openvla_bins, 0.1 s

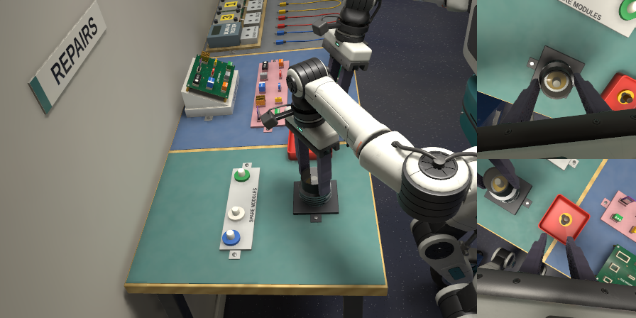R 220 -131 1072, -11 79 60, -29 -60 74, 38. L 166 43 989, 16 74 66, -44 -54 72, 68. Camera 773, -16 -74 -66

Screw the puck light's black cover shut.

128 128 128 128 128 128 75 128 128 128 121 97 101 135
